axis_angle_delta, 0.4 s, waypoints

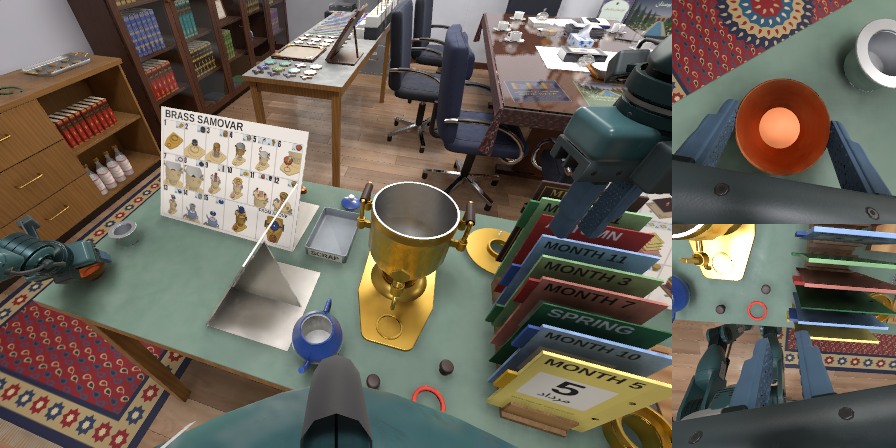R 342 -259 380, 0 0 -100, 1 -100 0, 22. L 551 589 37, 52 27 -81, 47 -89 0, 77. Base. Head 0 45. Camera 111 0 610, 71 0 -70, 0 -100 0

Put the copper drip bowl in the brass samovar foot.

right position: 0.0 0.0 0.0
left position: -0.3 -0.1 2.9; rotation: 0.22 -0.66 0.72 0.1; gripper: 6.7
base: 0.0 0.0 0.0
